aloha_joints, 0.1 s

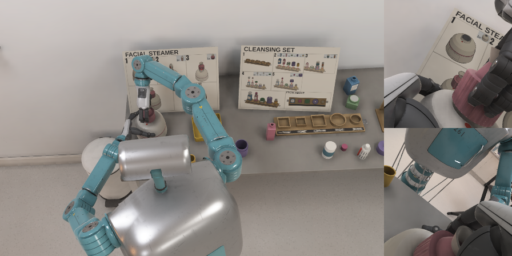R joints 101 15 -92 37 125 -106 -115, 562 -158 150, 0 2 -100, -78 63 1, 52, tips 17 13 124, 21 81 125, 3 80 125. L joints 55 11 -64 79 42 -18 80, 563 -147 81, -8 -94 -34, -100 8 -1, 96, tips 16 20 119, 22 -113 120, 5 -115 121. Torso joints 247. Base. Camera -472 162 1604, 49 -25 -83, -52 -85 -5
[0.958, 0.188, -1.122, 1.382, 0.726, -0.322, 1.391, 1.00, 0.016, 0.020, 0.119, 0.022, -0.113, 0.120, 0.005, -0.115, 0.121, 1.756, 0.262, -1.598, 0.638, 2.185, -1.854, -2.007, 0.54, 0.017, 0.013, 0.124, 0.021, 0.081, 0.125, 0.003, 0.080, 0.125, 0.247, 0.000, 0.000, 0.000]

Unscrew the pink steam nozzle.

[0.963, 0.187, -1.132, 1.377, 0.738, -0.318, 1.387, 1.00, 0.014, -0.007, 0.125, 0.020, -0.099, 0.124, 0.005, -0.099, 0.124, 1.759, 0.257, -1.603, 0.639, 2.180, -1.859, -2.000, 0.39, 0.015, 0.036, 0.120, 0.020, 0.066, 0.123, 0.004, 0.072, 0.124, 0.247, 0.000, 0.000, 0.000]
